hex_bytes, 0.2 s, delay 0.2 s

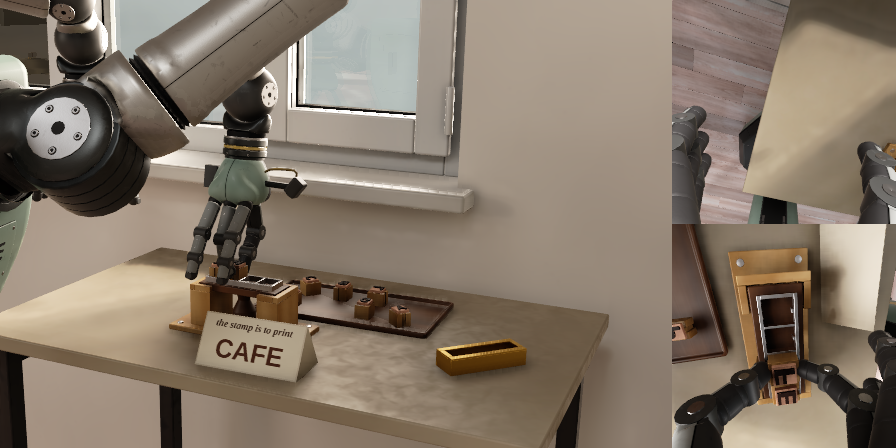R -129 367 1244, -6 99 -11, -40 -12 -91, 20, tips 0 -20 144, 23 78 145, 0 18 146, -23 79 145. L -379 310 1431, 0 100 0, 98 0 -22, 126, tips 0 76 145, 23 -74 147, 0 -74 147, -23 -74 147. Camera 461, 0 24 97, 100 -2 0

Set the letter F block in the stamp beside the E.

7FF80080F800800800DB180075C8388008008008008E185A800800800800800800800800800000800800800800800800800800800800800800
